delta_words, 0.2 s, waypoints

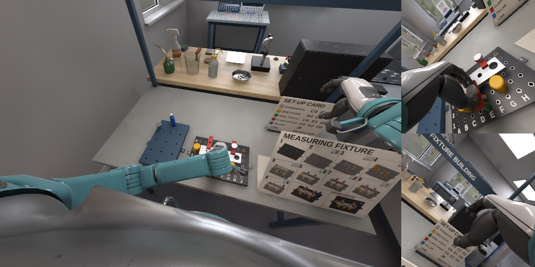R 378 276 322, 14 83 54, 20 -56 80, 65, tips 15 6 125, 24 87 125, 7 87 126. L 82 562 273, 1 100 0, -14 0 -99, 33, tips 15 -23 125, 23 -71 126, 7 -71 125. Base. Head 14 53. Camera 660, 0 80 60, 100 0 0

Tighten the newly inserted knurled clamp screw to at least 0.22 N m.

R left 1 open 1t500500500i500500500m500500500 L right 0 tipaway 0 open 1t500500500i500500500 B500500500
